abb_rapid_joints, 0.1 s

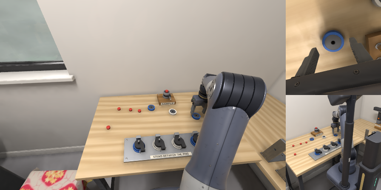R joints 29 38 71 0 71 -28, 505 -242 47, 0 0 -100, 0 -100 0, 66. Torso joints 366. Base. Camera 27 145 584, 78 -7 -62, -9 -100 0
MoveAbsJ [28.5,37.6,71.2,-0.1,71.4,-28.3], vmax, fine, tool0;
g_MoveTo 65.5;
Set_torso [365.5];
Set_base [0.0,0.0,0.0];

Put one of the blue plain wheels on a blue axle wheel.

MoveAbsJ [28.4,38.1,72.0,-0.1,70.1,-28.2], vmax, fine, tool0;
